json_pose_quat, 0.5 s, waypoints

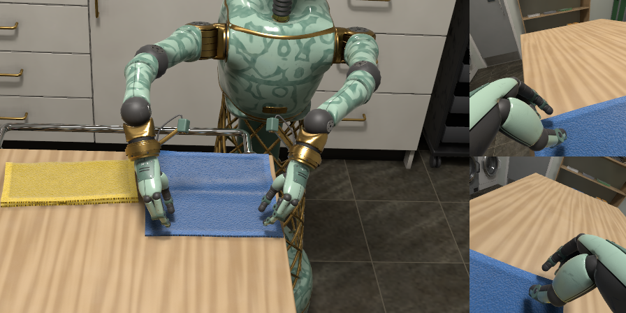R 594 -253 896, 7 40 -91, 98 -18 0, 14, tips 13 21 104, 13 59 105, 5 36 62. L 585 -70 896, 8 -58 -81, -99 -13 0, 15, tips 13 -20 104, 12 -59 105, 6 -36 62. Camera 1692 -258 1869, -79 9 -60, 5 100 7
{"right": {"position": [0.594, -0.253, 0.896], "rotation": [0.132, -0.751, -0.627, -0.160], "gripper": 0.014, "thumb": [0.013, 0.021, 0.104], "index": [0.013, 0.059, 0.105], "middle": [0.005, 0.036, 0.062]}, "left": {"position": [0.585, -0.070, 0.896], "rotation": [0.203, 0.716, -0.627, 0.232], "gripper": 0.015, "thumb": [0.013, -0.020, 0.104], "index": [0.012, -0.059, 0.105], "middle": [0.006, -0.036, 0.062]}}

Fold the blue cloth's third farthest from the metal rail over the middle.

{"right": {"position": [0.590, -0.258, 0.875], "rotation": [0.135, -0.745, -0.633, -0.159], "thumb": [0.013, 0.020, 0.104], "index": [0.012, 0.059, 0.105]}, "left": {"position": [0.589, -0.075, 0.875], "rotation": [0.213, 0.716, -0.617, 0.246], "middle": [0.006, -0.036, 0.061]}}
